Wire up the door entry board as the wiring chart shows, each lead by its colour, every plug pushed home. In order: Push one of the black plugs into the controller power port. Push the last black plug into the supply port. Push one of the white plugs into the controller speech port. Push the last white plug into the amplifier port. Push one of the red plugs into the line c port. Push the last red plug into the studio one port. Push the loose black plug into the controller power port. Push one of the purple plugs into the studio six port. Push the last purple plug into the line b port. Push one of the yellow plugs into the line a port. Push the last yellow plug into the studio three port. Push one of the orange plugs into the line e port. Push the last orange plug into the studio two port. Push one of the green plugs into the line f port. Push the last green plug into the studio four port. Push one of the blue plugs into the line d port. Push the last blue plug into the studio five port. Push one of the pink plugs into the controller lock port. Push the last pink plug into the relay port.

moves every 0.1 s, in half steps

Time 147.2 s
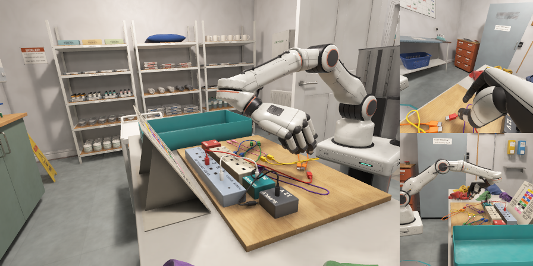C517 R579562410544589516565481426006t521547677i522586678m509562605r486557594l470555584e616495469

R523504492505446516500
R517508493505450516500
R512514493506456514500
R510520495507462511500
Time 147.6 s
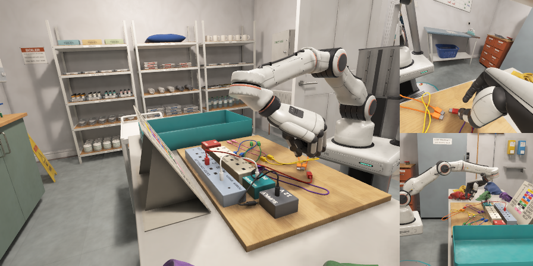C517 R581565409524592532589493455006t521547677i522586678m509562605r486557594l470555584e618500459

R507528498507474504500
R504536501506484500500
R503534505505490497500
R502526507505494497500
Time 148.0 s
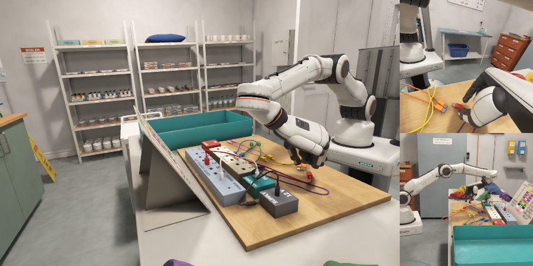C517 R581572410519590538594495465006t521547677i522586678m509562605r486557594l470555584e617505454

R503514505
R501504502
hold
hold
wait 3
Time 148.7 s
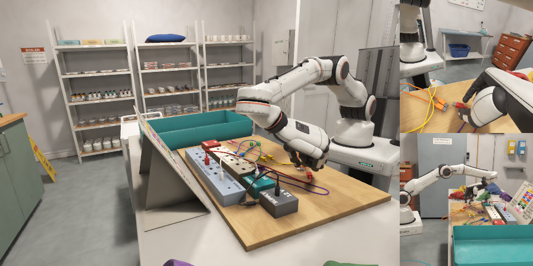C517 R581573410520590539594495466006t521547677i522586678m509562605r486557594l470555584e617506454

R501500504
hold
hold
hold
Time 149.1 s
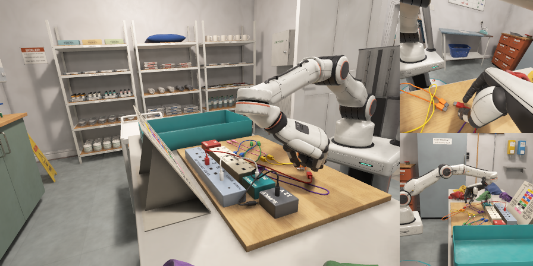C517 R581574410520590539594495466006t521547677i522586678m509562605r486557594l470555584e617506454

R511504504501500498500
R520514504
R524522505498498499500
R524526505498498499500
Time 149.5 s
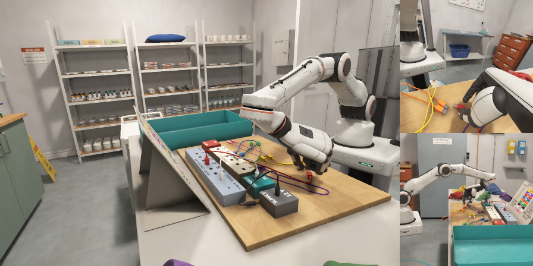C517 R584577411520590540594494466006t521547677i522586678m509562605r486557594l470555584e619504454

R517526505
R509524505
R503518503
R501512502
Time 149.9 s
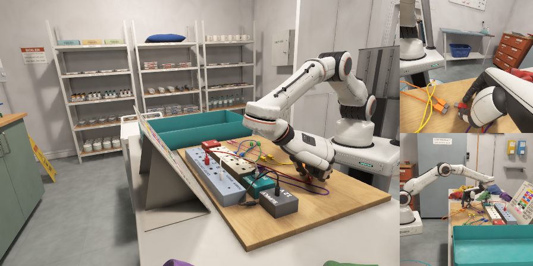C517 R586583411520590540594494466006t521547677i522586678m509562605r486557594l470555584e619503454

hold
R499500502
Rt500503500i500497500
Rt500505500i500495500
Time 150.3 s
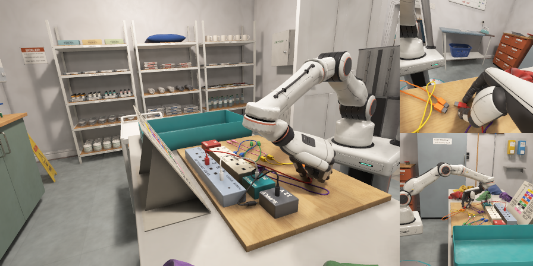C517 R586583411520590539594494466004t521548677i522586678m509562605r486557594l470555584e619503454

Rt500505500i500495500
Rt500506500i501495500
Rt500505498i501496498
Rt501512496i502489496m500500497r500500497l500500497
